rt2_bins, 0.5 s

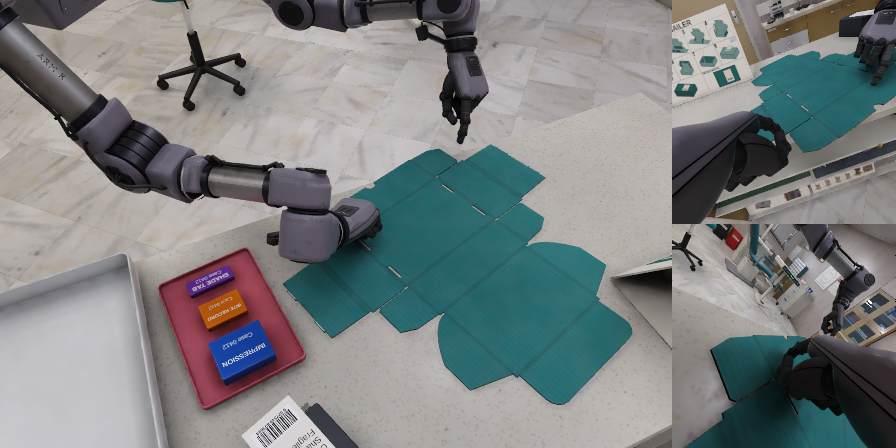R 544 -82 760, 19 21 -96, -5 98 21, 0, tips 33 78 95, 26 111 121, 5 41 64, -11 37 59, -27 36 55. L 608 254 803, -25 -16 -95, -79 61 10, 0, tips 32 -78 94, 26 -110 121, 5 -40 64, -11 -37 59, -27 -36 55. Base. Camera 790 -619 1487, -31 58 -75, 91 41 -6

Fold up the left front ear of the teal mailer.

0 128 128 128 128 128 128 255 128 128 128 128 128 128 128 128 128 128 128 128 128 128 128 129 124 102 123 131 128 255 128 128 128 128 128 128 128 128 128 128 128 128 128 128 128 128 128 128
